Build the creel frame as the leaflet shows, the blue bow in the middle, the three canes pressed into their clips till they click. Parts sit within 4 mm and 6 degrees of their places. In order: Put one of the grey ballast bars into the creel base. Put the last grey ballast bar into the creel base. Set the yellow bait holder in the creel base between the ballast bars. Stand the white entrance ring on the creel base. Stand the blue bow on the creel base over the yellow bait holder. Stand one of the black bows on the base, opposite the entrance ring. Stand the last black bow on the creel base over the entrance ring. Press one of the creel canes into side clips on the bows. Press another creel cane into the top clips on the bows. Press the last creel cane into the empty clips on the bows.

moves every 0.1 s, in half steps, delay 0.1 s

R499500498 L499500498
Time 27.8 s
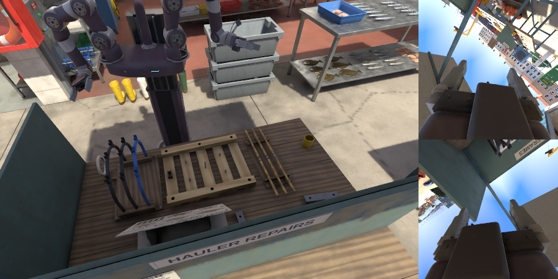C548 R324667478522508403589459517094e309594535 L553635520582507443548543576094e488565547

B501502499
B502509497
B503518494
B505527492
B508535489
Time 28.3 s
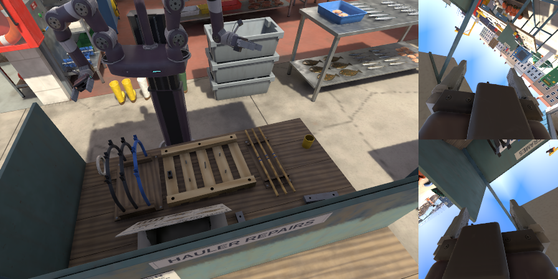C548 R327667478521507403589458516094e313594535 L557634517582507442550543575094e492565546

B510542486
B511549484
B512555482
B514560481
B514563480
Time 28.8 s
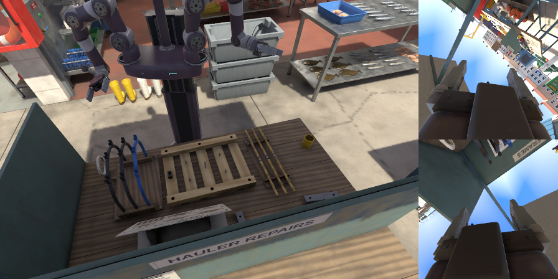C548 R350667475516508402590459511094e336594533 L581635501578507438554543572094e515565534

B515566478
B515567477
L503500497 B515566478
R499500498 B515566479
B515564480
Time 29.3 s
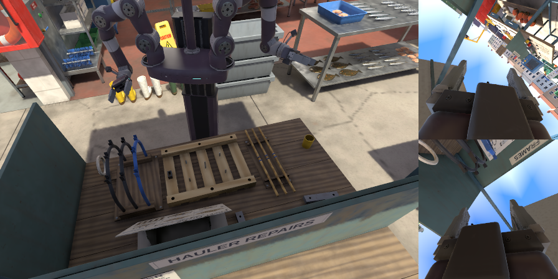C548 R380666470507508401591459503094e370594529 L613635476573508432559543568094e549565515

B514560480
B513556481
B511551483
B509544486
B508537488
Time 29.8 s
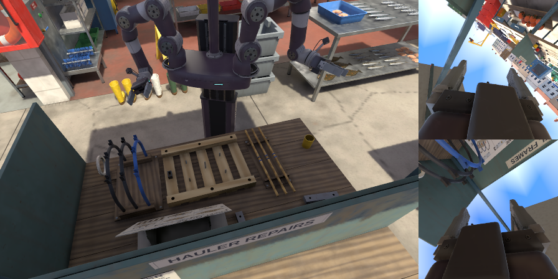C548 R406666463500508400591459497094e400594522 L638635453568508427564543563094e578565496

B507529491
B505520494
B502512496
hold
hold
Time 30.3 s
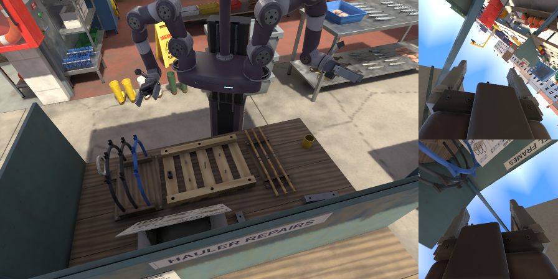C548 R415667460497508400591459494094e413594519 L647635443566508425566543562094e590564487

hold
hold
hold
hold
hold
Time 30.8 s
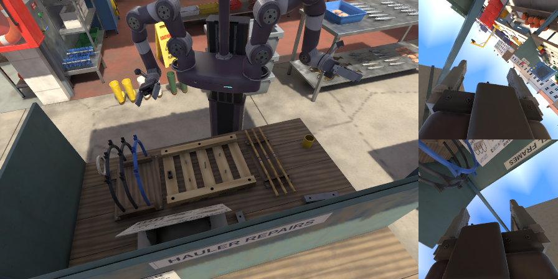C548 R414667460498508400591459495094e414594519 L646635444566507425566543562094e590565487

hold
hold
R497502499 L497502499
R499514498e500514500 L499512498e500514500
R502530499e500530500 L501528497e500530500
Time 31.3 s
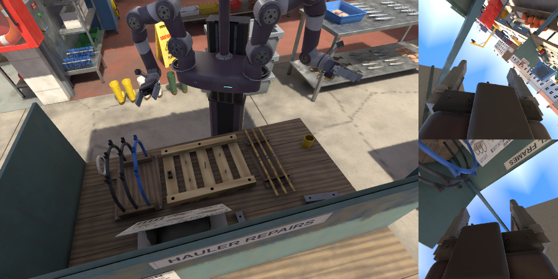C548 R414667460498508400591459495094e414594519 L646635444566507425566543562094e590565487

R502542499e498544501 L499544498e503542501
R499550498e496550500 L500552500e507550501
R497550499e498550501 L500548500e504548500
R497544499e500544500 L499542498e500544500
R499540498e502540499 L497540499e497540499
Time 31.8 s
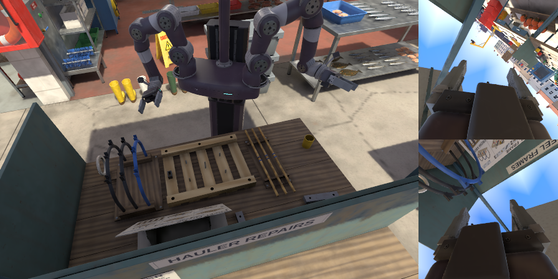C548 R414680460498508400591459495094e413606519 L647648444566507425566543562094e591576487

R499530498e506530499 L499530498e491532500
R500514500e504514500 Le488516499
hold
hold
hold
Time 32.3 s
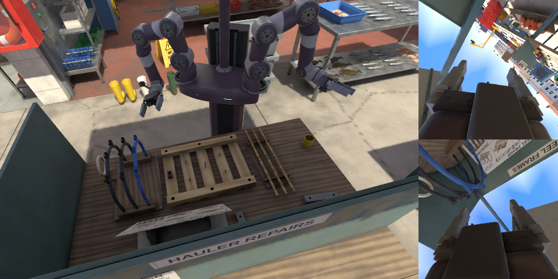C548 R414685460498508400591459495094e414612519 L647653444566507425566543562094e590583487

hold
R499500498500502480460 L500500500487498515471
R499500498499502459460 L499500498473498532500
R499500498499504435460 L497500499458496548500
R497500499499506417478 L498500501447494562500
R500500500499506410500 L500500500440494567500
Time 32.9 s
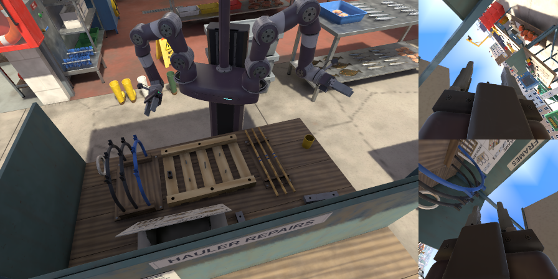C548 R414685460498508400575434493034e411612519 L646653444565508425552568552065e591583487

R500500500498506409500 L499500498438494568500
R499500498499508410500 L499500498440492567500
R499500498498508409500 L499500498439492569500
R499500498498506409500 L499498498439494569500
R500500500498506409500 L499500498439494569500
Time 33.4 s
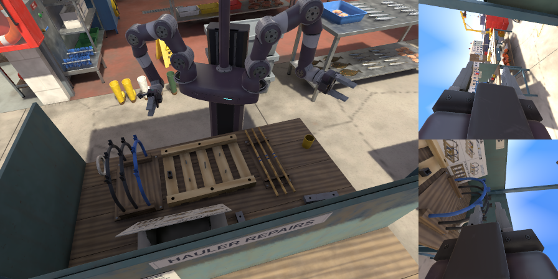C548 R414685460497508400498400492032e406613521 L646653444566507425492600503065e594582487

R500500500499506410500 L500500500440494567500
R499498498498506409500 L500500500440494567500
R499498498498506409500 L499498498440494567500
R499500498500506412500 L499500498440494567500
R499500498498506428500 L499500498452496555500
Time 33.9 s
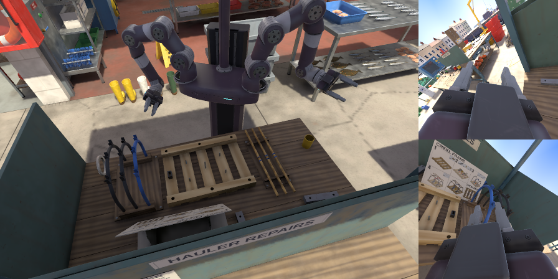C548 R414685460498508400422437497032e401614522 L646653444566507425438561452065e596582487

R499500498500504447500 L501502497467496539500
R495500494506504471500 L505516496486496526500
R492498486513506485500 L510534493503498521500
R488498479522510490500 L518554487514498522500
R486498474528512489500 L523570483519496527500
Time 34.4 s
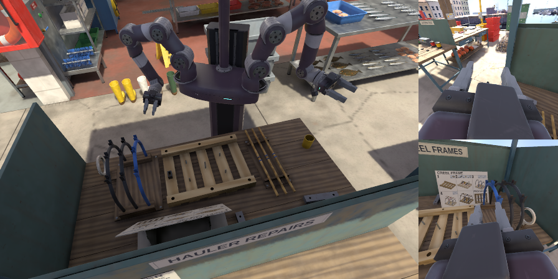C548 R413685459496513401403476501032e399611519 L647657444565513426425522438065e598582486

R485496472532514488500 L523578483520494530500
R483496473532514488500 L519580485520494530500
R483498473534514487500 L517580488521492532500
R485498476530514489500 L513570490520492530500
R489496485519508494500 L508542494513496518500
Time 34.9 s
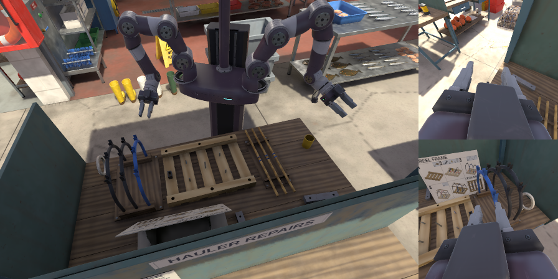C548 R409684452487542410401486508032e409592503 L653678440561543434423513437065e603586480

hold
hold
hold
hold
hold
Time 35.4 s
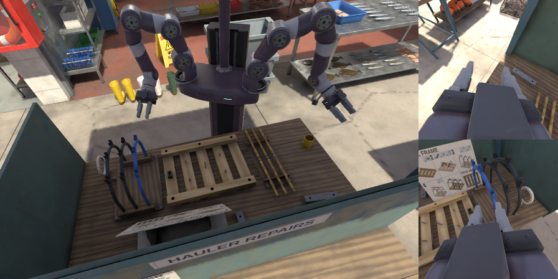C548 R407684450485550414401488510032e413586499 L654683439558552437423510437065e604587477

L499500498
hold
hold
hold
R492500488515506493500 L503528497510494513500
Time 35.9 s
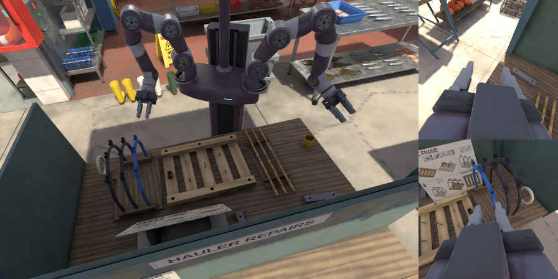C548 R407684450485549414401488510032e413586499 L654684439558552437423510437065e604587477

R486498478527512488500 L506560493518490525500
R486496474534514487500 L504570489520488530500
R486494474534514487500 L500566491520488530500
R485494476534514487500 L495562494521486528500
R484494479533514485500 L491556495521484528500
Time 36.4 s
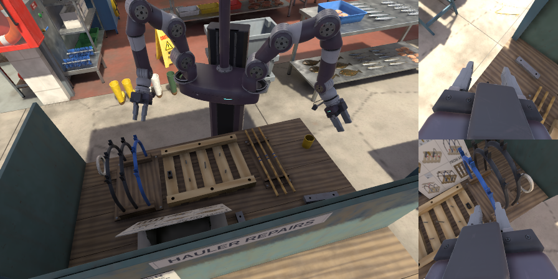C548 R404683444483571432402495519032e425575492 L655699437549573453428503431065e607590470

R484494479533514485500 L486554493521484528500
R484496479531514486500 L484550490519484527500
R487496482525512488500 L485542482514484522500
R492496486522510490500 L487534477512484517500
R491496491520508491500 L487528475509486516500
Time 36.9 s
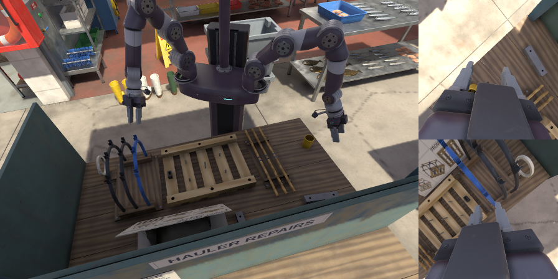C548 R401681438486589456405500530032e432569486 L652713433535590473439500421065e609596460

R491496491515506493500 L485528467508484514500
R493496494511506495500 L485528458508482512500
R493496499510506498500e502500499 L480530447505480515500e474542463
R494498501 L474532437507476515500e462552460
L466534430510472513500e463556449
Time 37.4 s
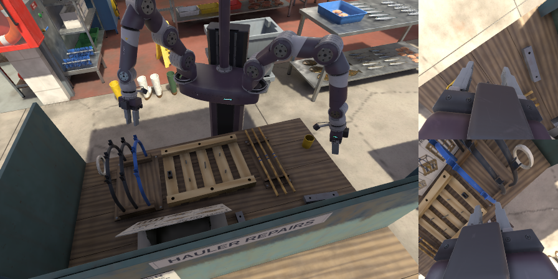C548 R399680436487594467407500536032e432568482 L648722422525596485454499411065e607604449

R499500503502500499500 L462534421509468509500e468554440
L456534412505468506500e468552435
L452534410502470504500e467552436
R499500503e500502500 L448532409500470500500e460554441
Re497496497 L443526414497470497500
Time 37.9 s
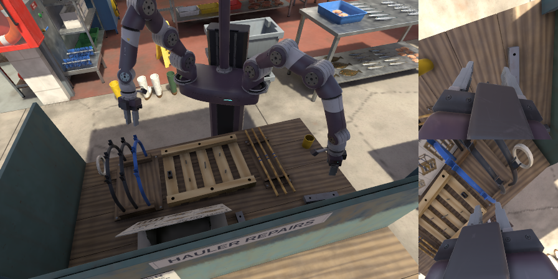C548 R399681436488594468407500536032e433569483 L637732399522598499481503402065e597620433

L440524417496472495500
L437524423496472495500
L436524428494474496500
L448518444495480498500
L465510466495486498500
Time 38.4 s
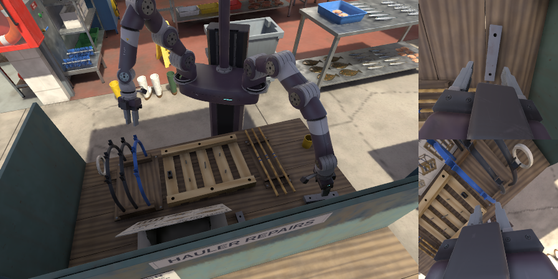C548 R398680436488594468407500536032e432568482 L620740377525597504508502400065e584633419

L481504482
L493500494
L498498501500500500500
hold
L501498502
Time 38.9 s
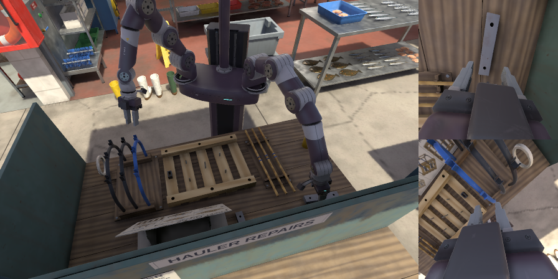C548 R399680436488594468407500536032e433568482 L617741374526596504512500401065e581637417

hold
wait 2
L500496504
R498498505
L500496504
hold
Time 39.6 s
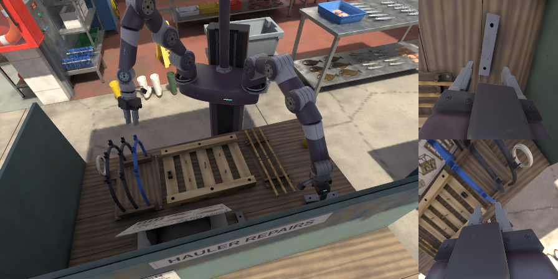C548 R398680436488594468407500536032e433568482 L617741374526596503512500401065e581636417

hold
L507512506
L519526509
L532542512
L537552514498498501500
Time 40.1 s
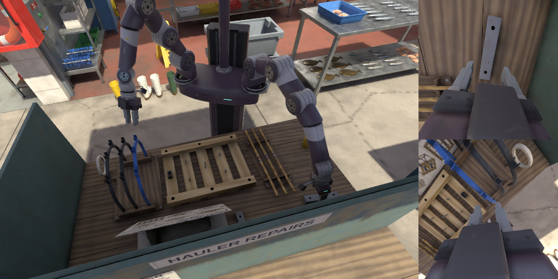C548 R398680436488594468407500536032e433568483 L620745375526597504512500401065e582639417

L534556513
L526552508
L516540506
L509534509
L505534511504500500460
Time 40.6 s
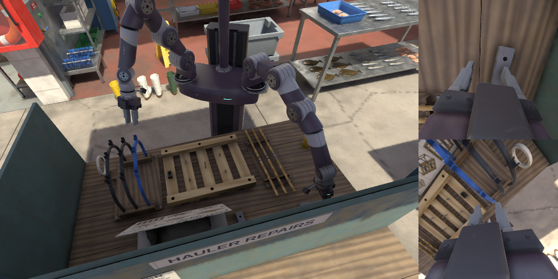C548 R398680437488594468407500536032e432568482 L626755376526597501513498401064e587653419

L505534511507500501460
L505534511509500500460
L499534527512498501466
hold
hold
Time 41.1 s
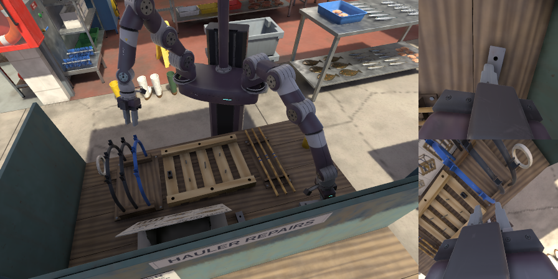C548 R397681436488594468407500536032e432568482 L627754373526596498512495401000e587653419

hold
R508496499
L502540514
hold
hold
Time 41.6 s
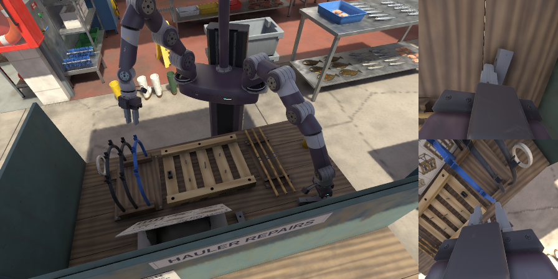C548 R399680437488594468407500536032e433568483 L628759377525597502513499401000e587657420

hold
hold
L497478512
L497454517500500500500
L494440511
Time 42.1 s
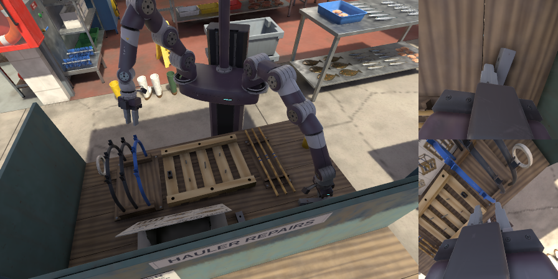C548 R398680436488594468407500536032e433568483 L627756378526597503513500401000e587654420

L488444508500502500500
L477454497
L467468491500504500540
L462484489500504500540
L460494494503504501540
